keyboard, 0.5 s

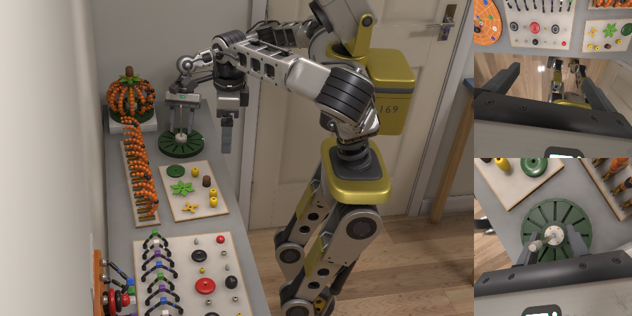R -128 1098 1620, -5 88 -47, -99 0 11, 47. L 13 752 1106, 0 100 0, -2 0 100, 110. Base. Camera 1160, 3 60 80, 100 -5 0

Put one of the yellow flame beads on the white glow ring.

R> d2 r77 s71 q13 x5
